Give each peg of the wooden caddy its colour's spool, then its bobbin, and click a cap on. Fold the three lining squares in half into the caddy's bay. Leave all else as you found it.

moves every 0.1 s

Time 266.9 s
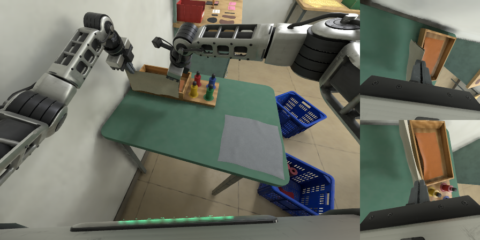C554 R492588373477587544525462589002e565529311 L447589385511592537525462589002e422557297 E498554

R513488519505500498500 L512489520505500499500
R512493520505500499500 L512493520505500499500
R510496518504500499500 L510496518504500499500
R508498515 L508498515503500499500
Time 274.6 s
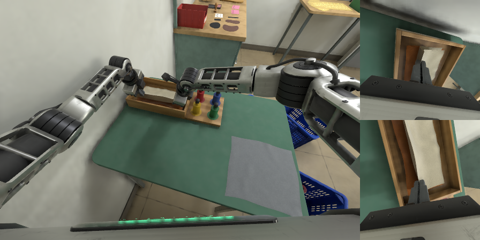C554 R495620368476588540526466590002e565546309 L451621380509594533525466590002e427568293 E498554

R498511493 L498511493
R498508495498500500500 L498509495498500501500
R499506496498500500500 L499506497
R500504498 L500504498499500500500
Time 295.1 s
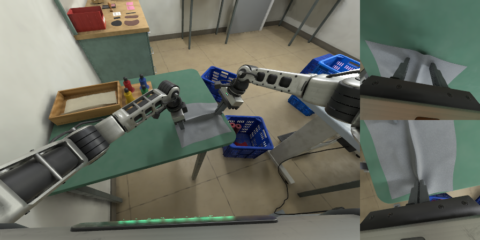C554 R545627355467594491474500597002e591548300 L501633344520598505474500597052e441577288 E498554

hold
hold
L500503500
L500503500500500500490
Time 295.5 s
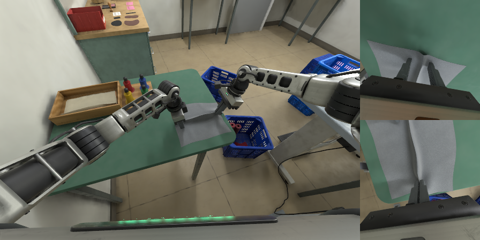C554 R545627355467594491474500597002e591548300 L501633344520598506474500597033e441577288 E498554

L500504500500500500490
hold
hold
L500504499500500500490
L500503499500500500490
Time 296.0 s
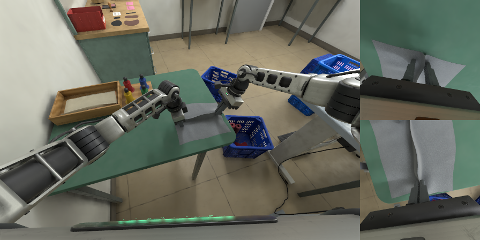C554 R545627355467594491474500597002e591548300 L501633344520598506474500597024e441577288 E498554

hold
L500504500
L500504500500500500492
hold
L500505500
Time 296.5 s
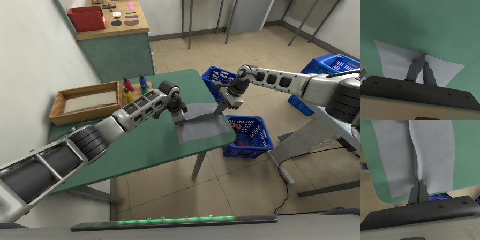C554 R545627355467594491474500597002e591548300 L501633344520598506474500597016e441577288 E498554

hold
L500505500499500500492
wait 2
L500504498
hold
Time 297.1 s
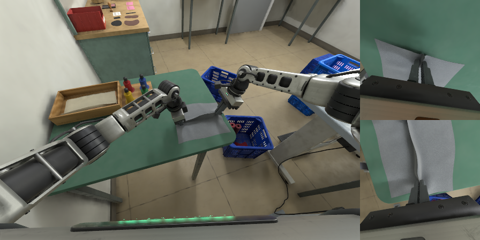C554 R545627355467594491474500597002e591548300 L501633344520598506474500597008e441577288 E498554

L500505498
hold
hold
hold
hold
hold
L500504498
hold
L500505498
hold
hold
hold
hold
hold
hold
hold
hold
hold
hold
L500504498
hold
L500505498
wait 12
L500506498
hold
hold
L500505498
hold
hold
hold
hold
hold
hold
hold
hold
L500506498
hold
L500505498
hold
hold
hold
hold
L500501499500500500500
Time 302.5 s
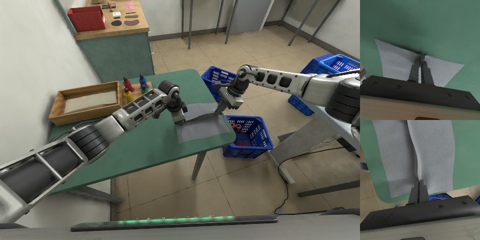C554 R545627355467594491474500597002e591548300 L501633344520598506474500597008e441577288 E498554

L499501499
L499502499500500500495
hold
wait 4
R500501500 L499499499
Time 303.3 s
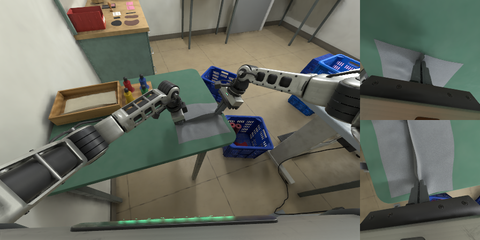C554 R545627355467594491474500597002e591548299 L501633344521598506474499597002e441577288 E498554

R500501501500501500500 L499495499499500501500
R499496501501501500500 L499487501500501502500
R499488502502501501500 L498479502501501502500
R498481503503502501500 L496473505502502503500
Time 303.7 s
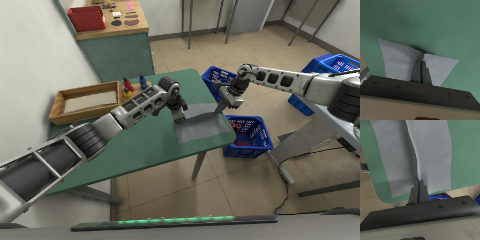C554 R544625355467594493475498597002e592547299 L500628344518598506475499597002e440575289 E498554

R497477504504503501500 L494470508503503504500
R495475506505504501500 L493470511504504505500
R493473507506505502500 L491471514505504505500
R492472508507506502500 L490473516506505505500
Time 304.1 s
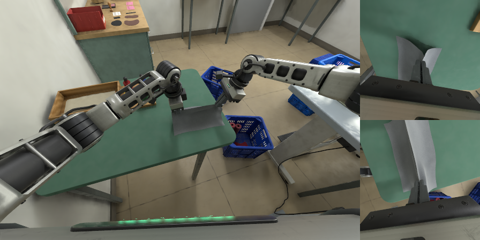C554 R543616357465594500480492598002e597542298 L498617348513599510480493598002e438570294 E498554

R492472508508506501500 L490473517507505505500
R491474508507505501500 L490473517507505504500e497489507
R490474508507505501500 L489474517507505504500
R488475508506506501500 L486476517506505504500
